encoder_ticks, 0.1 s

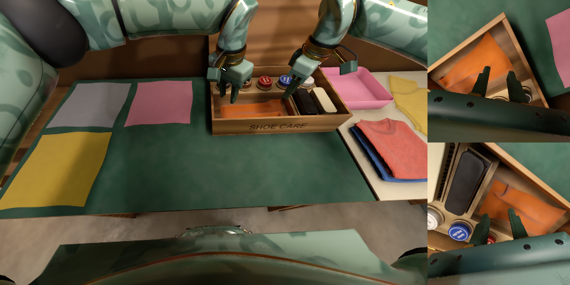R joints 108 50 -88 96 -124 110 -35, 569 -269 877, 3 4 -100, -70 71 1, 35. L joints 118 -2 -103 70 -103 94 -3, 559 -65 877, 4 -4 -100, 70 71 -1, 33. Torso joints 184. Base. Head -3 60. Camera 206 -3 1198, 50 -2 -87, -5 -100 0
3273,2620,1051,3138,640,3301,1654,35,3393,2024,873,2843,876,3117,2009,33,184,0,0,2048,2018,2732

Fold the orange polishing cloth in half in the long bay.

3256,2625,1060,3158,623,3307,1761,32,3385,2019,872,2859,865,3119,2126,33,184,0,0,2048,2018,2731
